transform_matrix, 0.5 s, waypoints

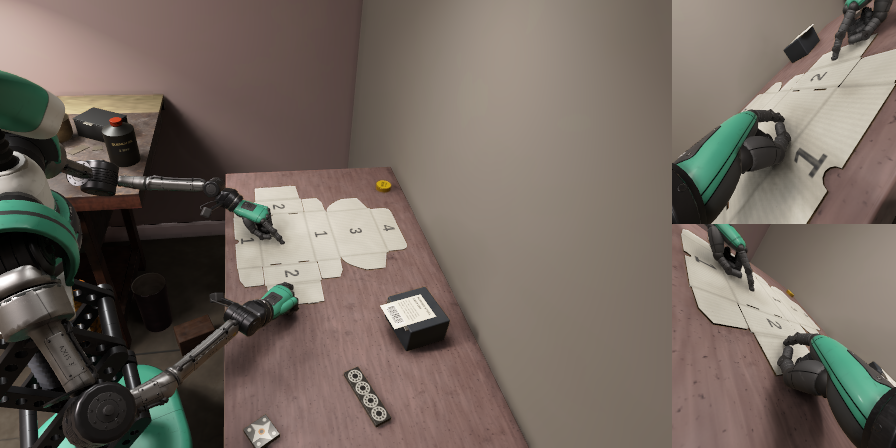R 520 -210 845, 31 19 -93, 80 48 37, 0, tips 32 79 94, 29 113 120, 5 40 64, -10 38 58, -22 37 55. L 584 68 846, 24 -26 -93, -66 67 -36, 0, tips 33 -78 94, 28 -112 121, 5 -40 64, -10 -38 59, -22 -37 55. Base. Camera 202 -972 1805, 40 67 -63, 88 -48 6
right matrix: -0.513 0.800 0.311 0.520 0.858 0.475 0.193 -0.210 0.007 0.366 -0.931 0.845; gripper: 0.000; thumb: 0.032 0.079 0.094; index: 0.029 0.113 0.120; middle: 0.005 0.040 0.064; ring: -0.010 0.038 0.058; little: -0.022 0.037 0.055
left matrix: -0.716 -0.655 0.242 0.584 -0.698 0.666 -0.263 0.068 0.011 -0.358 -0.934 0.846; gripper: 0.000; thumb: 0.033 -0.078 0.094; index: 0.028 -0.112 0.121; middle: 0.005 -0.040 0.064; ring: -0.010 -0.038 0.059; little: -0.022 -0.037 0.055
base: 0.000 0.000 0.000

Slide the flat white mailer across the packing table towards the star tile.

right matrix: -0.553 0.784 0.281 0.479 0.833 0.515 0.202 -0.245 0.014 0.346 -0.938 0.839; thumb: 0.032 0.077 0.096; index: 0.027 0.099 0.124; middle: 0.005 0.040 0.065; little: -0.022 0.038 0.055
left matrix: -0.728 -0.647 0.229 0.541 -0.686 0.682 -0.253 0.036 0.007 -0.341 -0.940 0.840; index: 0.031 -0.101 0.124; middle: 0.006 -0.040 0.064
